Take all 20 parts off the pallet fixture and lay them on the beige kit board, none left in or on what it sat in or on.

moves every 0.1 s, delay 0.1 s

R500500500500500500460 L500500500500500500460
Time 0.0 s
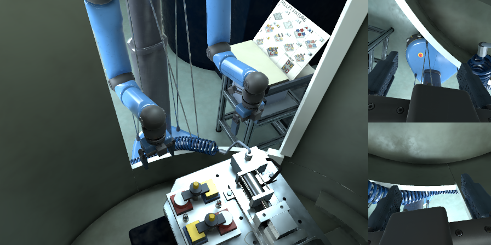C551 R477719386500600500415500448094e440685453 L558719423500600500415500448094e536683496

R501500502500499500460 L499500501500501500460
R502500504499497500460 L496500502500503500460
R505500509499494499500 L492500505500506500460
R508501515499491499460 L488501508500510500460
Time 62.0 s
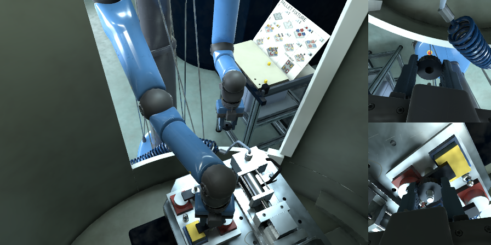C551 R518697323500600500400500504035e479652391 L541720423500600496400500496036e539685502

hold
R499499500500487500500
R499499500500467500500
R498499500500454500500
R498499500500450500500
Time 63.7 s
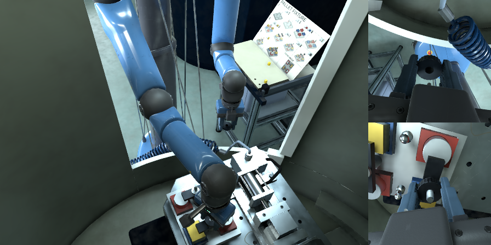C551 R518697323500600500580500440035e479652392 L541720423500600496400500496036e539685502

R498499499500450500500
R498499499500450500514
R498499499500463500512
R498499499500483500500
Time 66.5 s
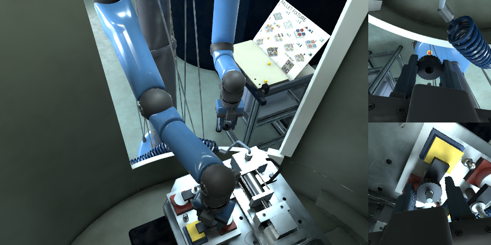C551 R518697323500600500418500557047e479652391 L541720423500600496400500496036e539685502

R500499501500554500500
R500499501500554500500
R500500500500553500500
R500500500500553500500
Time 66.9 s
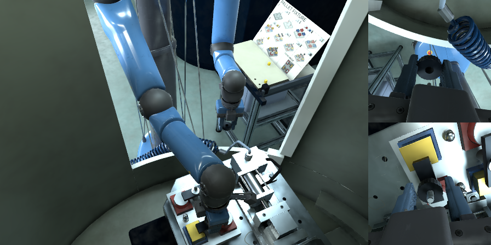C551 R518697323500600500487500599047e479652391 L541720423500600496400500496036e539685502

R500499500499539500500
R500499500499517500500
R500500501500504500500
hold
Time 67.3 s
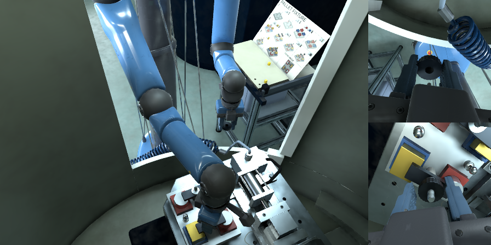C551 R518697323500600500542500591047e479652392 L541720423500600496400500496036e539685502

R499500500500500500478
hold
R500499500
hold
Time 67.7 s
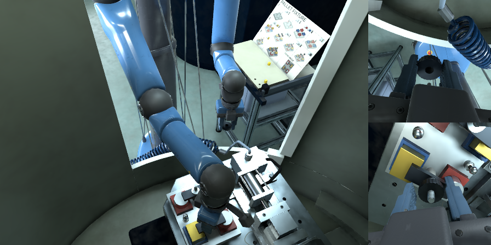C551 R517697323500600500543500590047e479652392 L541720423500600496400500496036e539685502

hold
hold
hold
hold
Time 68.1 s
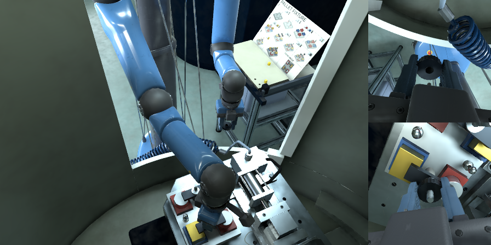C551 R518697323500600500543500591035e479652392 L541719423500600496400500496036e539685502

R500500499500499500500
R500500499500485500500
R499500499500463500500
R499500499500450500500 L500500500
R500500500500447500500
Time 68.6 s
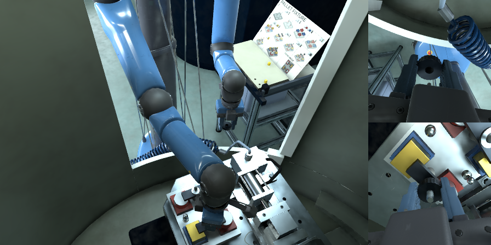C551 R518697323500600500506500600035e479652391 L541719423500600496400500496036e539685502

R500500500500446500500
R500500500500446500500
R499500500500446500500
R499500500500446500500
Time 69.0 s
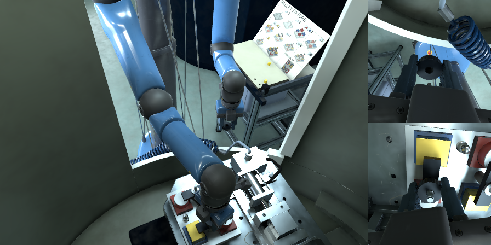C551 R518697323500600500431500572035e479652391 L541720423500600496400500496036e539685502

R499500501500446500500
R499500501500446500500
R499500501500446500500
R499500501500446500500
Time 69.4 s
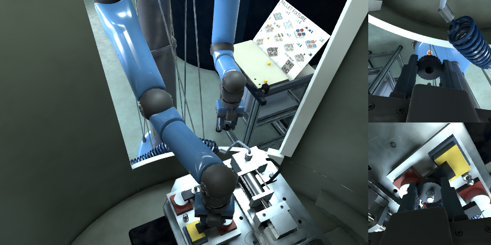C551 R518697322500600500400500497035e479652391 L541720423500600496400500496036e539685502

R498500501500447500500
R498500501500446500500
R498500501500446500500
R498500501500446500500
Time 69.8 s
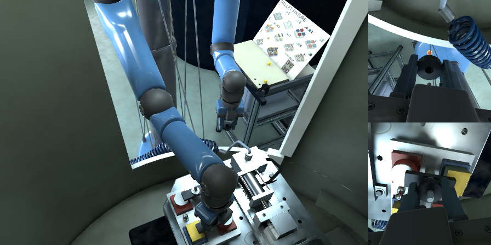C551 R518697323500600500435500424035e479652391 L541720423500600496400500496036e539685502

R498500500500446500500
R497500500500446500500
R497500500500447500500
R497500500500446500500
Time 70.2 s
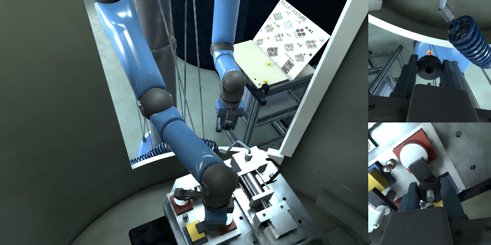C551 R518697323500600500512500401035e479652391 L541720423500600496400500496036e539685502

R497500500500446500500
R497500499500446500500
R497500499500446500500
R498500499500446500500
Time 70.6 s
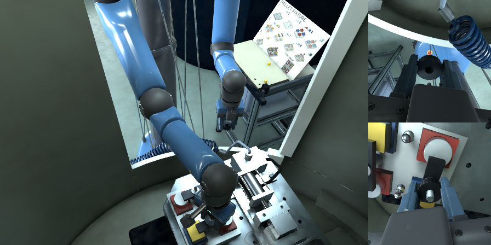C551 R518697323500600500582500443035e479652391 L541720423500600496400500496036e539685502

R498500499500447500500
R498500499500447500515
R498500498500460500512
R498500498500483500500
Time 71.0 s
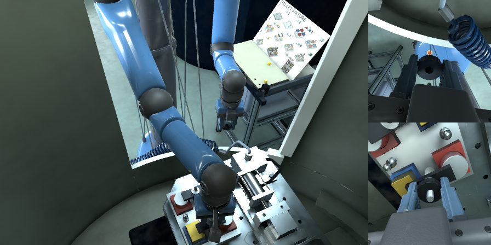C551 R518697323500600500598500518035e479652392 L541720423500600496400500496036e539685502

hold
R498500499500500500500
hold
hold
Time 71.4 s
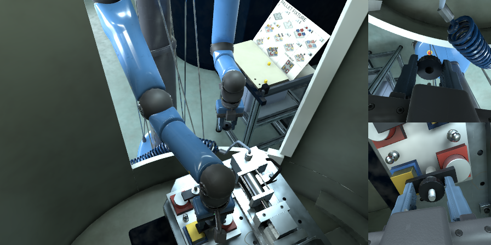C551 R517697323500600500597500526047e479652391 L541720423500600496400500496036e539685502

R501499501500515500500
R501499501500537500500
R500499500500550500500
R500500500500553500500
